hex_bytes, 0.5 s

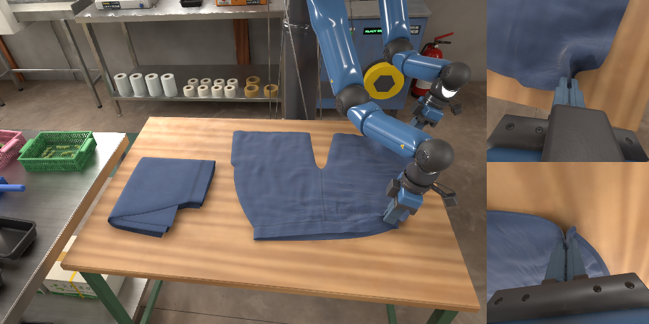R 332 752 584, -23 97 2, -30 -5 -95, 6. L 475 724 883, -41 91 -6, 10 11 99, 5. Base. Camera 786, -5 67 74, 100 8 0

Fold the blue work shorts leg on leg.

768809716749A267E9FBCA087C866C95D82E85AFAE800800800
